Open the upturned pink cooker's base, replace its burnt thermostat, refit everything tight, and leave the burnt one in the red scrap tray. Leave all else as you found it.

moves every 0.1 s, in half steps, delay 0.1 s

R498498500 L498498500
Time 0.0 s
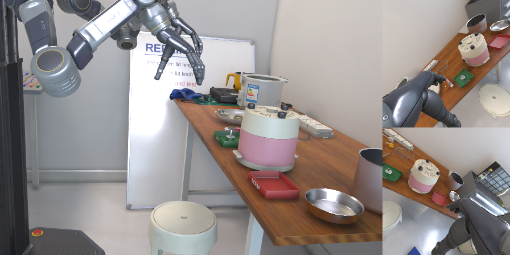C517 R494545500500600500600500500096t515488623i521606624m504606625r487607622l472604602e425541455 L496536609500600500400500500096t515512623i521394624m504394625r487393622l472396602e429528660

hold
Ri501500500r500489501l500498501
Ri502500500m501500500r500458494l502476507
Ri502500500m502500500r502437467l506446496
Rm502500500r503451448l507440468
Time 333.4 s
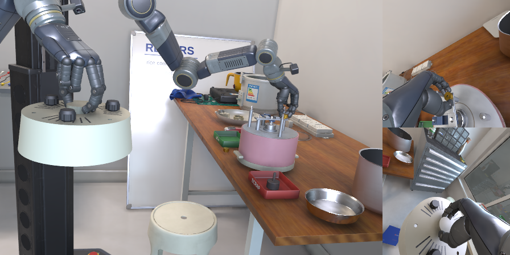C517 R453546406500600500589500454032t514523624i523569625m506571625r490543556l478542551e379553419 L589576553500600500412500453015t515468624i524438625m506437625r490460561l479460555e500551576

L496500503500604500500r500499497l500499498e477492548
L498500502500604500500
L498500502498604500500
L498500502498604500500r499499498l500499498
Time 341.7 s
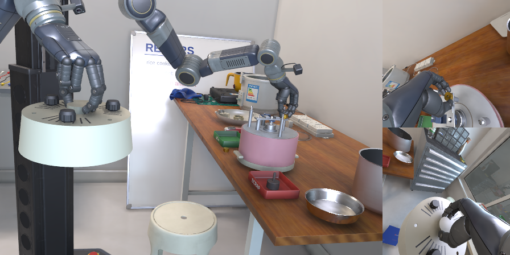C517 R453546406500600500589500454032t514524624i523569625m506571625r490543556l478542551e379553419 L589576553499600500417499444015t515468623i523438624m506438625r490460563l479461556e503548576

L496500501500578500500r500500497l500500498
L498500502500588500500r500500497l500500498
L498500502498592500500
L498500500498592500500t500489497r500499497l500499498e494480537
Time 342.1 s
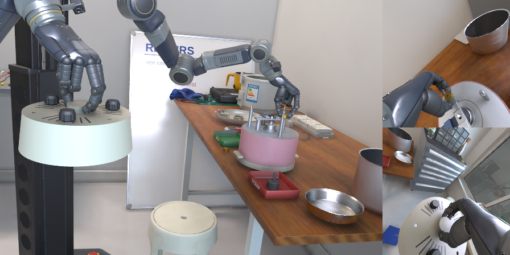C517 R453546406500600500589500454032t514524624i523569625m506571625r490543556l478542551e379553419 L589576553499600500400499499015t516468623i523438625m506438625r490460559l479460554e496549584

L498500500500592500500
L498500502500592500500
L498500502498592500500t499488497r499499499l500499499
L498500500498592500500
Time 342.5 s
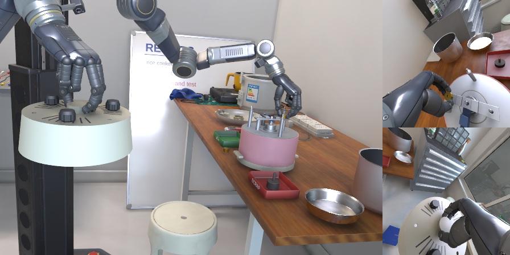C517 R453546406500600500589500454032t514524624i523569625m506571625r490543556l478542551e379553419 L589576554499600501422499563015t516468624i523438625m506438625r490459557l479459552e497543590

L498500500500592500500
L498500500500582498500m500506498r500498499
L498500500498566498500
L498498500500544500500
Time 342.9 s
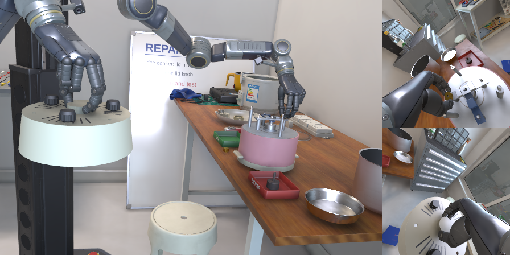C517 R453546406500600500589500454032t514524624i523569625m506571625r490543556l478542551e379553419 L589576554500600500474500597015t516468624i523438625m506438625r490457556l478458551e509533587

hold
L498500500500504500500
hold
hold
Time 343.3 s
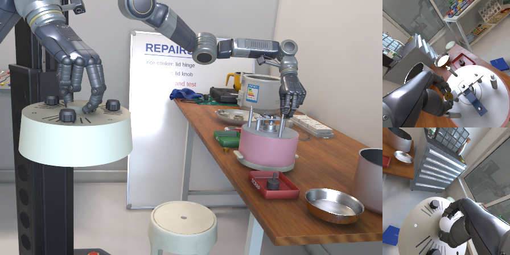C517 R453546406500600500589500455032t514524624i523569625m506571625r490543556l478542551e379553419 L589576554500600500488500599015t516468624i523438625m506438625r490457556l478458551e514528584

L498500498500496500500t499494498i500502499m500503499
L498498498500490500500t501500500i500500501m500501500
L498496498500476500500t500501500i500498500m500498500e479516520
L498494500500458500500t500501500
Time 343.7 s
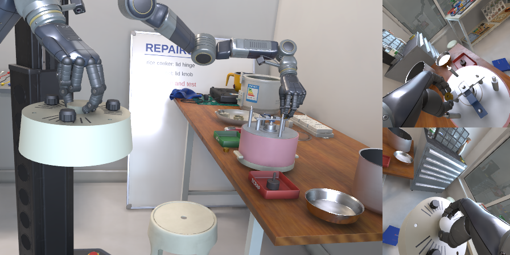C517 R453546406500600500589500454032t514524624i523569625m506571625r490543556l478542551e379553419 L589576553500600500482500598017t516470624i524437625m507438625r490457556l478458551e513529585

L496492501500436500500
L496488501502418498500
L498490498500410498500i500501500
L498494498500408500500i500501500e457536507
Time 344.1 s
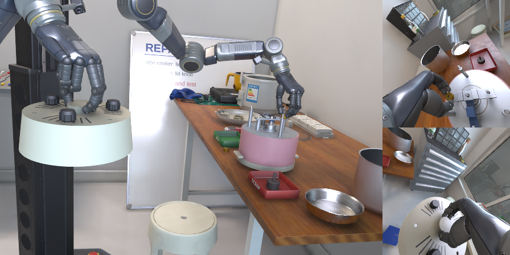C517 R453546406500600500589500454032t514524624i523569625m506571625r490543556l478542551e379553419 L589574554500600501436499577020t516470624i523436625m507436625r490457556l478458551e503538591

L498498498500408500500t500501500i500500501m500499500r500500503l500501503
L498498498500410500500i500499500r500502506
L498498500500410500500i500499500r500501503l501503504
L500498500500408500500i500499500r500502505l501502503
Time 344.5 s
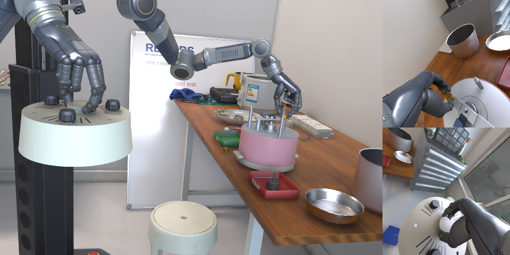C517 R453546406500600500589500454032t514524624i523569625m506571625r490543556l478542551e379553419 L589574553500600500402499519021t516471624i523436625m507435625r490458560l478460554e496545590

L500498500500408498500r500501505l501501503e526504461
L498500500500410500500
L498504502502424500500l500500502
L498510500502444500500
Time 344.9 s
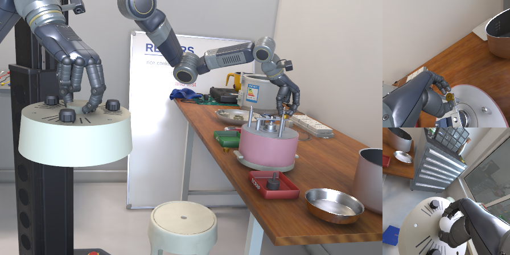C517 R453546406500600500589500454032t514524624i523569625m506571625r490543556l478542551e379553419 L589574553500600499411500455021t515471624i523435625m507435625r490459565l479461558e500547582

L498508500500470500500r500501501l500500502
L496502503500490502500
L496500503
L498500500500500500500
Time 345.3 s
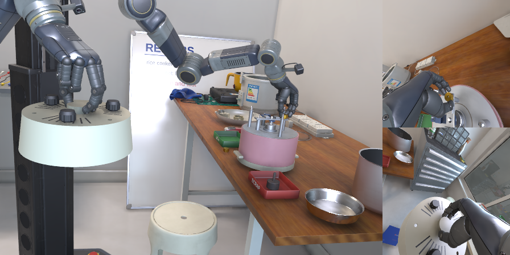C517 R453546406500600500589500454032t514524624i523569625m506571625r490543556l478542551e379553419 L589576553500600500421500438021t515471624i523435625m507435625r490460566l479461560e503547577

hold
Lt499497500i500504500m500504500
Lt500496500i500505500m500505500
Lt500496500i500504500
Lt500496499i500501499m500501499r500500499l500500499
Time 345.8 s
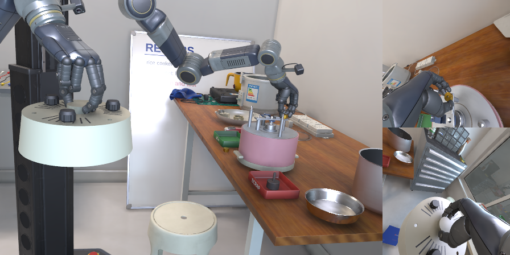C517 R453546406500600500589500454032t514524624i523569625m506571625r490543556l478542551e379553419 L589576553500600500421500438018t515470624i524437626m507437625r490460566l479461560e503547577

Lt501491497i499503498m499503498r500500497l501500498
Lt501486496i499505498m499505497l501500497
L498498500500504500500t501488496r500500497
L496498503500524500500t501488497i499507499m500506498r500500497l501500497e491500518
L496498503500548500500i499507498r500500497
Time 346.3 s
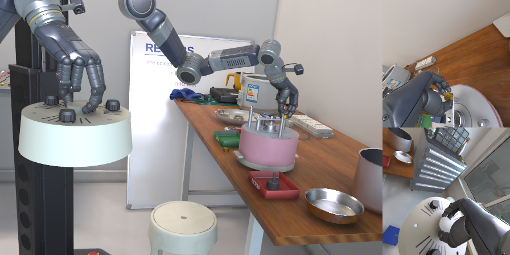C517 R453546406500600500589500454032t514524624i523569625m506571625r490543556l478542551e379553419 L589576553500600500421500439015t515468624i524438625m506438625r490460563l479461557e503547577

L496498503500574500500r500500497l500499498
L496500501500594500500t500488496r500500497l500500498e465500548
L498500502498602500500
L498500502498602500500r500499498l500499498
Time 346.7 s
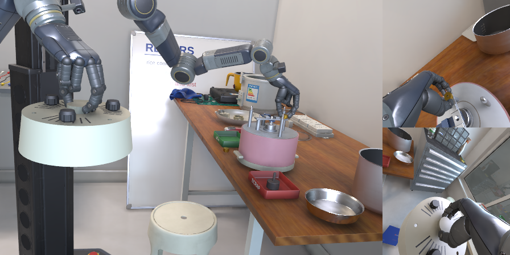C517 R453546406500600500589500455032t514524624i523569625m506571625r490543556l478542551e379553419 L589576553500600501401500486014t516467624i524438625m506438625r490460560l479461554e497548586

L498500502498600500500
L498500502500598500500
L498500502500600500500t499489496r499499499l500499499
L498500502498600500500
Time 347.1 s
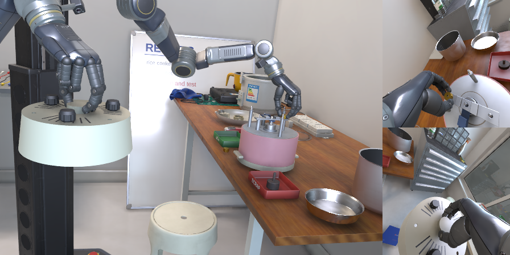C517 R453546406500600500589500454032t514524624i523569625m506571625r490543556l478542551e379553419 L589576553499600501418499558014t516467624i524438625m506438625r491460558l479460552e497542592

L498498500498590500500
L498498500498574500500r500499499l500499499
L498498500498548498500
L498498500500520498500t498493498i499504499m500503499r500498499
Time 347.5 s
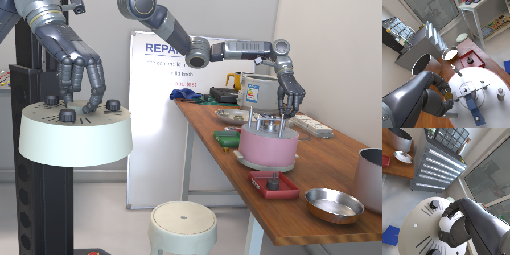C517 R453546406500600500589500454032t514524624i523569625m506571625r490543556l478542551e379553419 L589576554499600500471500596014t516468623i524439625m506438625r490459557l478459551e510532588

hold
L498498500
hold
L498498500500498500500t499496499i500502499m500502499
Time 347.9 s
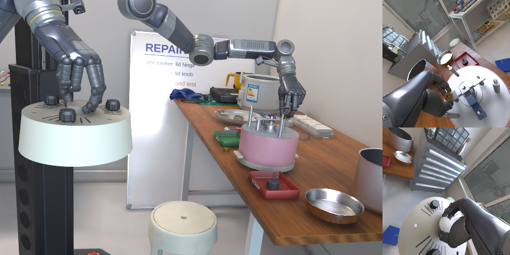C517 R453546406500600500589500454032t514524624i523569625m506571625r490543556l478542551e379553419 L589576554500600500479500598015t516468624i524438625m506438625r490457556l478458551e512530587

L500498498500494500500t501500500i500499500m500499500
L500496498500482500500t500501500i500498500m500498500e488506512
L498494500500466500500t500501500
L496492501500442500500
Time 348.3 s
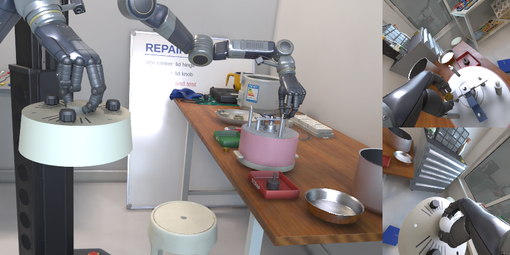C517 R453546406500600500589500454032t514524624i523569625m506571625r490543556l478542551e379553419 L589576553500600500473500596018t516470624i524437625m506437625r490457556l478458551e510531588

L496490499502418500500
L496490499500404500500e446558504
L498494498500398500500t500499500i500499500m500499500r500501501l500501501e456554489
L498496498500398500500t499500500r500500503
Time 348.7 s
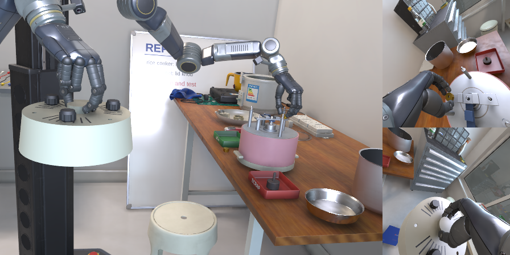C517 R453546406500600500589500454032t514524624i523569625m506571625r490543556l478542551e379553419 L589575553499600500426499567019t516471624i524436625m506436625r490457556l478458551e499541592

L498496498500398498500r500500504l501502505
L500498500500398498500t499501500r500501503l500501504
L500500500502396500500i500499500r500503504l500501503
L498502500502402502500m501499500r500502504l500500502e541494453
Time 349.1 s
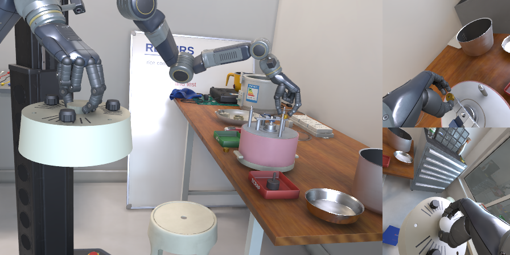C517 R453546406500600500589500454032t514524624i523569625m506571625r490543556l478542551e379553419 L589574553500600499400500497020t515471624i524435625m506435625r490458560l478460555e496548586

L498508500500418502500r500502503
L498510500502442500500r500500502l501500502
L498506500502472500500r500500502
Ll500500502
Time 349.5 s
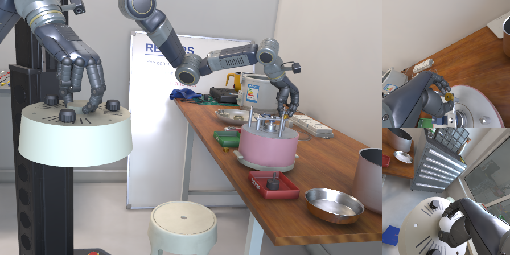C517 R453546406500600500589500454032t514524624i523569625m506571625r490543556l478542551e379553419 L589576553500600500419500441022t515471624i524435625m507435625r490460564l478460557e503548577

Lr500500502l500500502
hold
Lt500496500i500504500m500504500l501501501
hold
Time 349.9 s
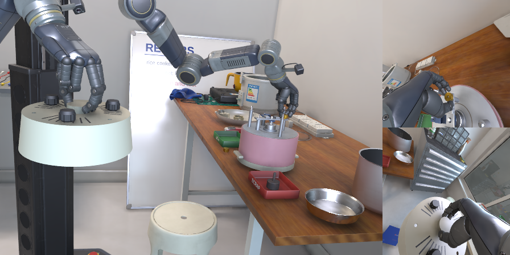C517 R453546406500600500589500454032t514524624i523569625m506571625r490543556l478542551e379553419 L589576553500600500421500438022t515471624i524435625m507434625r490460566l478460559e503547576

Lt500499500i500504500m500504500
Rt502526492i499487496m500486495 Lt501487496i499505498m499505497r500499499l500500499
Lt503469487i498513495m499514493r500500497l500500498
Lt505460479i497518492m499518490l501500497
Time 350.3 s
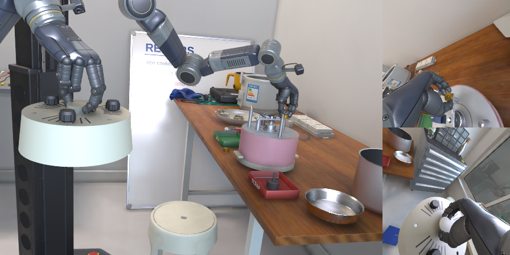C517 R453546406500600500589500454032t514524624i524569625m506571625r490543556l478542551e379553419 L589576553500600500421500438016t515469624i524439625m507437625r490460566l479461559e503547576

L496498503500508500500t503469486i498513495m499514493r500500497
L496498503500530500500r500500497l501499497
L496498503500556500500t503471487r500500497
L496498503498580500500t503470486m499515493r500500497l500500498e466504544
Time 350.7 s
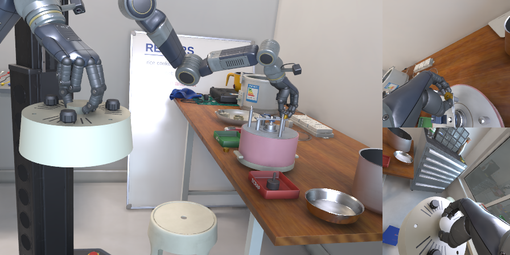C517 R453546406500600500589500454031t514524624i525569625m506571625r490543556l478542551e379553419 L589576553500600500418500443013t516466623i524440624m507438624r490460563l479461557e502548578

L496500503498594500500t503469486i497514495r500500497l500500498
L498500502500600500500l500500498
L498500502500602500500t502471487i497513495r500499498l500499498
L498500502498602500500t502473488i498513495m500514494r500499498e511466535
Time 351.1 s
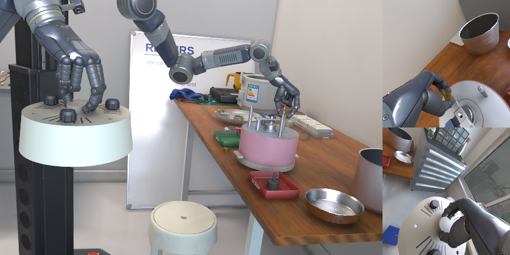C517 R453546406500600500589500454031t514524624i525569625m506571625r490543556l478542551e379553419 L589576553499600500400499509013t516466623i523439625m506438624r490460559l479460553e495548587

L499500504498602500500t501474488m500513494l500499499
L501500504498602500500t501474489i499512496r499499499l500499499
L500500502498596498500
L500500502498578498500
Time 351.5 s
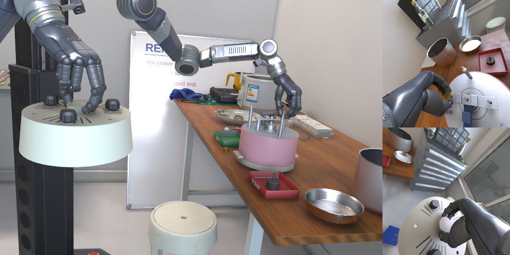C517 R453546406500600500589500454031t514524624i525569625m506571625r490543556l478542551e379553419 L589576553499600501434499575013t516467623i524439625m506438624r490459557l479459552e501540591

Rt504526492 L500500500500554500500t500475490i498511496m499512495r500498499
L500498500500528500500t500476490
hold
Lt500476490
